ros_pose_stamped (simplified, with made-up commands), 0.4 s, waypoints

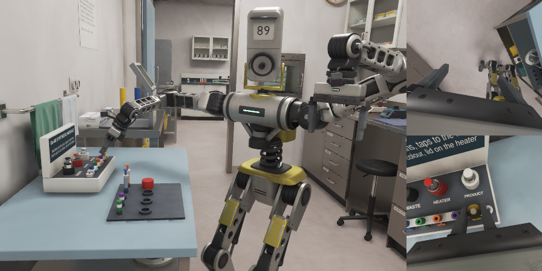R 439 -534 903, 41 -36 -84, -67 -74 0, 28. L 324 397 1118, 0 0 -100, 0 -100 0, 110. Base. Camera 1135 681 1268, -72 -66 -21, -68 74 3
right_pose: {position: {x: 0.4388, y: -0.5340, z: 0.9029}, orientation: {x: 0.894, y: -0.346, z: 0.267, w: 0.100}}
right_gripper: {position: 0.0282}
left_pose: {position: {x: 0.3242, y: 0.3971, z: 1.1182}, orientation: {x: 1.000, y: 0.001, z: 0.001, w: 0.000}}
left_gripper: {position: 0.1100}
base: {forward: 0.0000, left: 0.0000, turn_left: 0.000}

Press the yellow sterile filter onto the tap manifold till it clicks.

right_pose: {position: {x: 0.4390, y: -0.5340, z: 0.9005}, orientation: {x: 0.895, y: -0.346, z: 0.262, w: 0.100}}
right_gripper: {position: 0.0422}
left_pose: {position: {x: 0.3248, y: 0.3967, z: 1.1189}, orientation: {x: 1.000, y: 0.001, z: 0.000, w: 0.000}}
base: {forward: -0.0001, left: -0.0001, turn_left: -0.001}
